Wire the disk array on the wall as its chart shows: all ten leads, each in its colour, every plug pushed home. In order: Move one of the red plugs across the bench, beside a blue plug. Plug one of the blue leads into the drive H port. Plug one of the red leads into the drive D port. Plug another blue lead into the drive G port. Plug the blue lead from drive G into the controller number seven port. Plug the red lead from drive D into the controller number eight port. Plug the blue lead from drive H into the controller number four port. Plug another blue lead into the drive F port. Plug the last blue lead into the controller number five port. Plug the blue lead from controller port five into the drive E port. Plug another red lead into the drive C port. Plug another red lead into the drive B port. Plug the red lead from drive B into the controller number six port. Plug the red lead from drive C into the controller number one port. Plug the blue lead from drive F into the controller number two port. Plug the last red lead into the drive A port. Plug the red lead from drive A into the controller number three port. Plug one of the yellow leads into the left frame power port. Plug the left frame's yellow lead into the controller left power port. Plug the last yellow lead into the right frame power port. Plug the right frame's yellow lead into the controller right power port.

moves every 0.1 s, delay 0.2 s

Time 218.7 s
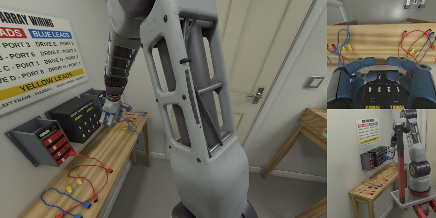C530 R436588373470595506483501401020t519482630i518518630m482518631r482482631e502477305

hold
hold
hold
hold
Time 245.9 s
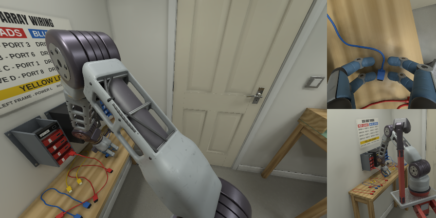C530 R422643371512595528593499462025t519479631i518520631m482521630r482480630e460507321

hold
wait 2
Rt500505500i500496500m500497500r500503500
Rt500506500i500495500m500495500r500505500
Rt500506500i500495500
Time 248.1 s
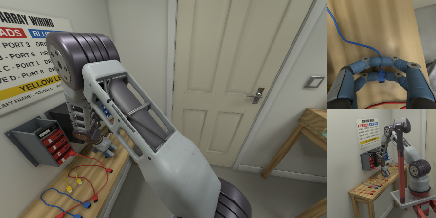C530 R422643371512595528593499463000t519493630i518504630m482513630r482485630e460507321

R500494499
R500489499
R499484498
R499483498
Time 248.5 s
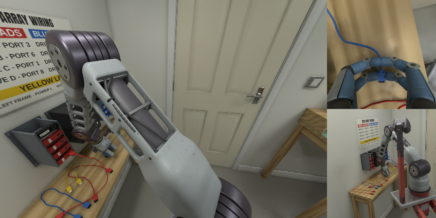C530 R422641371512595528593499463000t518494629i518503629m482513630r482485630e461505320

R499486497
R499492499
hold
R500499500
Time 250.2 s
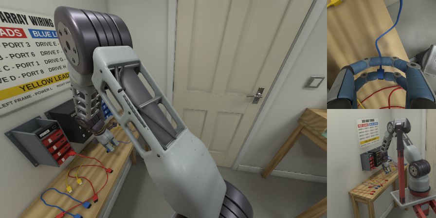C530 R431629370512598514576500435000t518493630i518504631m482509627r482484633e474496320

R530466503495536508500t500524480i500466467m500499513r500520481
R521466505496537508500i500465466
R507468507498536507500t500525479m500498508r500521478
R490474509499532505500m500497504r500522475
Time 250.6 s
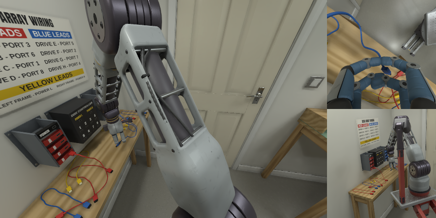C530 R444616371502600501534500406000t518494631i518505632m482487612r482500628e489486318

R475483510499525503500m500496504
R463494511500518502500t501525479
R457502511500512501500
R456506509500508501500t500526478i500465464r500523474
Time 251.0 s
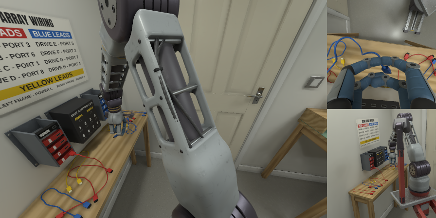C530 R439606374496600500492500400000t518494631i518505632m482487612r482500629e488486317

R460508508
R467507506500502500500m500496504
R476505505
R485502503
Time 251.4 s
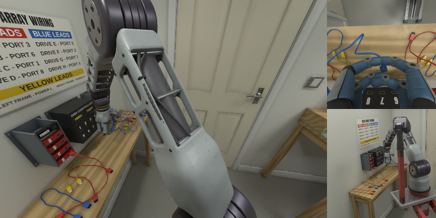C530 R421609378495600501482500402000t518496631i518505632m482487613r482500629e478494322

R492501501
hold
R499500500
hold
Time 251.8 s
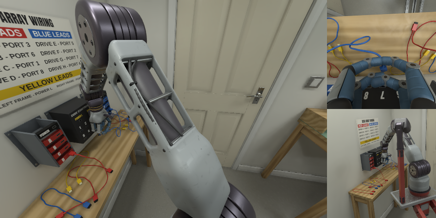C530 R416610379495600501482500402000t518496631i518505632m482487613r482500629e475496323

hold
hold
R505501499501500501500
R511503497501500502500
R519508495500499503500
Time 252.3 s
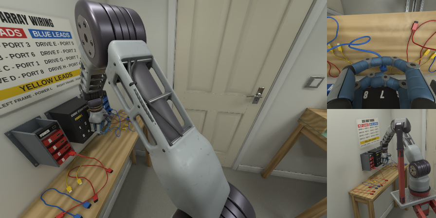C530 R416610379495600501482500402000t518496631i518505632m482487613r482500629e476496323

R524516494500498504500
R524525493501497505500
R521532493501496506500
R515537494501496506500
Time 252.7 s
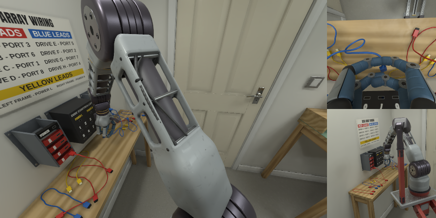C530 R425616377489599502484500401000t518496631i518505632m482487613r482500629e480493322

R511538496501497505500
R505536497501497504500
R502533499500497503500
R501527499500498502500
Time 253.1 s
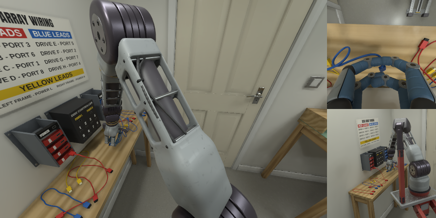C530 R429631375482598502489500401000t518496631i518505632m482487613r482500629e479497328

R501523499500499502500
R500517499
R500513501
R499508500
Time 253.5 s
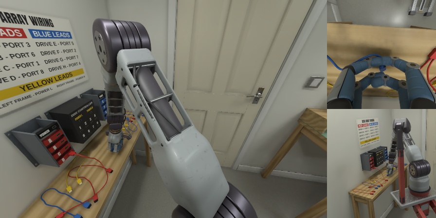C530 R429641375479598502491500400000t518496631i518505632m482487613r482500629e477502332

R500505500
R500502500
hold
hold
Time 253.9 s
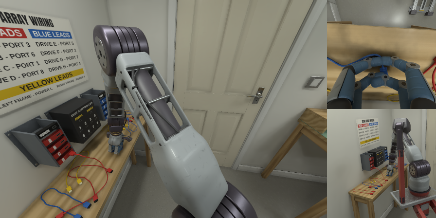C530 R429644375479598502491500400000t518496631i518505632m482487613r482500629e476503333

hold
Rt500521482i500468469m500499506r500520478
Rt500508491i500483485m500512513r500507490
Rt500491499i500505496m500527517r500488499
Rt500485501i500514498m500532517r500481501
Rt501487500i500515499m500527515
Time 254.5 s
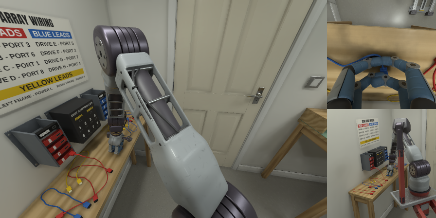C530 R429644375479598502491500400000t518494631i518506632m482489614r482499630e476503333

Ri500512501
Rt500498500i500504501
Rt500501500m500502501
hold
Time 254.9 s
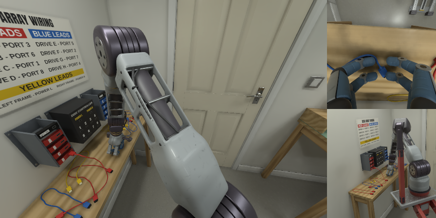C530 R429644375479598502491500400025t519479631i518520630m482518630r482482630e476503333

Rm500501500
hold
hold
hold
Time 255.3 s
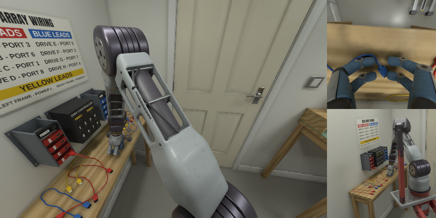C530 R429644375479598502491500400023t519480631i518520631m482519631r482481630e476503333

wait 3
R500500499502499498500
R501500498503497496500
R501499497505496495500
R502499498507495494500
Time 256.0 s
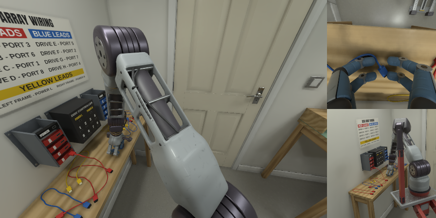C530 R429644374481598503492502400023t519480631i518520631m482519631r482481630e475503332

R502499498509495493500
R501501499510496493500
R501501499511497494500
R500502500511497495500
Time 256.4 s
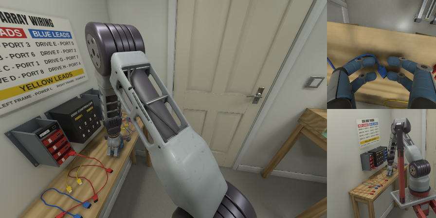C530 R430644374489599512500512401023t519480631i518520631m482519631r482481630e472502328

R500501500509497496500
R500502500506498497500
R500500500504499499500
hold
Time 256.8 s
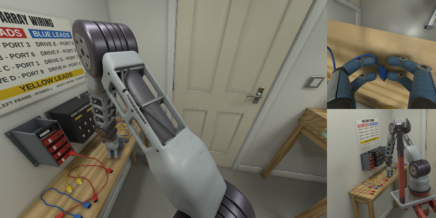C530 R431644374495597525505526403023t519480631i518520631m482519630r482481630e469502325

hold
hold
hold
hold
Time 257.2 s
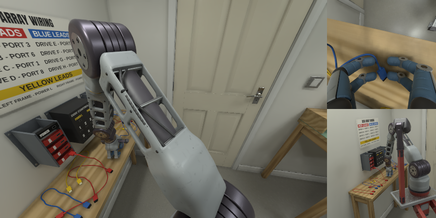C530 R431644374495596528506528404023t519480631i518519631m482519630r482481630e469502325

Rt500504500i500496500m500497500r500503500
Rt500505500i500495500m500495500r500505500
Rt500505500i500495500m500495500
Rt500505497i500492496m500492496r500508496
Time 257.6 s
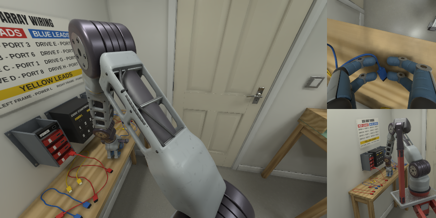C530 R431644374495596528506528404017t519484631i518517631m482517631r482483630e469502325

Rt500512492i500481488m500480488r500519488
Rt500518487i500473479m500472478r500527479
Rt500512493i500482488m500474482r500524484
Rt500493505i500509506m500498500r500498504
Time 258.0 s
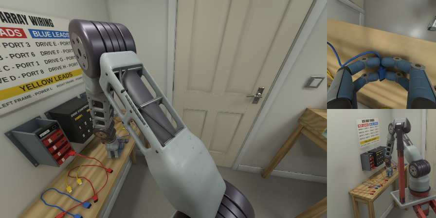C530 R431644374495596528506528404000t519493625i518505625m482515631r482488628e469502325

Rt500493505r500497505
Ri500510505r500496504
Ri500507503m500498498r500497502
R500501500i500502501
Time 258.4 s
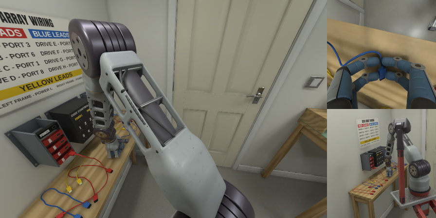C530 R431644374495596528506528404009t519487630i518512630m482514631r482486631e469502325

hold
Rr500501500
Ri500499500
Rr500502499
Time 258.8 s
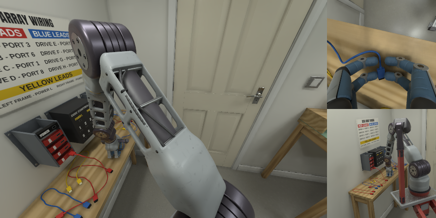C530 R431644374495596528506528404012t519486630i518514631m482513630r482484632e469502325

R500499500500500499500m500500501r500502499
R500497500500501498500r500503499
R499495500500501497500
R499492500500502496500r500502499
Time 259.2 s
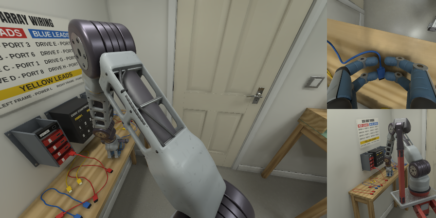C530 R431643374497596528506528404012t519486630i518514631m482514631r482485632e469502325

R499491500500501495500
R500493499500501496500r500502498
R500496500500501497500m500498499
hold
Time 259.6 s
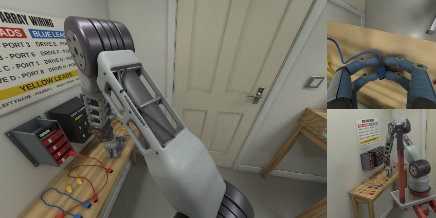C530 R431641374502596527506527404012t519486630i518514631m482515631r482486631e468501323

Rm500498498
hold
Rr500501500
hold
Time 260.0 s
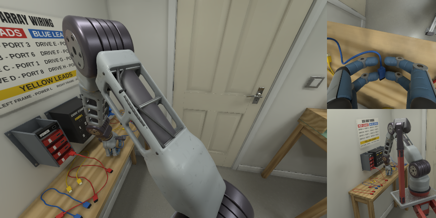C530 R431640374504596528505527404012t519486630i518514631m482515631r482486630e468501323

Rm500497498
hold
hold
hold
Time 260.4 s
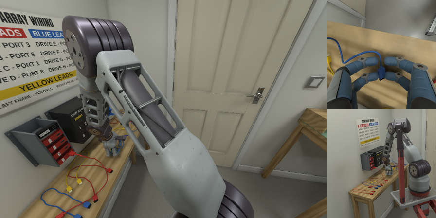C530 R431640374504596527505527404012t519486630i518514631m482514630r482486631e468501323

R500502500496500501500
R500504501492499501500m500497499
R501507502486499502500
R500508502482499503500
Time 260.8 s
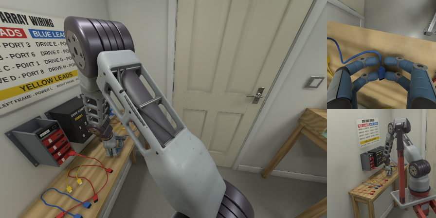C530 R431641374503597522506522403012t519486630i518514631m482514630r482486631e469502324

R500508502482500504500
R499507502485500505500
R500505502490500504500
R500504502496500503500r500502499
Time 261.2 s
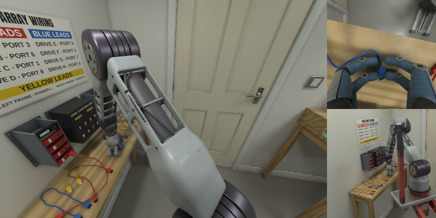C530 R431644374498600499505499400012t519486630i518514631m482514631r482486631e471506332

R500503502500500502500m500497499
R500503502503500502500
R500503502
R500503502503500501500r500503499
